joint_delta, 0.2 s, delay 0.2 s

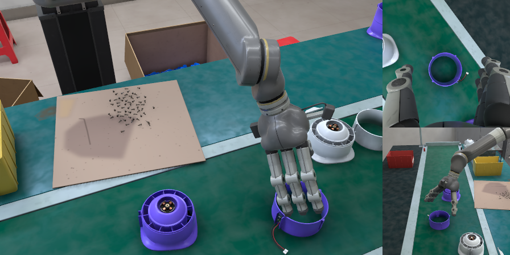R joints -28 76 -19 45 32 42 25, 867 350 127, 40 32 -86, 76 -64 12, 152, tips 0 -92 176, 30 90 178, 0 90 178, -30 90 178. Torso joints 822. Camera 1255 -67 739, -68 27 -68, 37 93 0

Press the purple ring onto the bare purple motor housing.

R520548516456556463580500t500500500i500500500m500500500r500500500
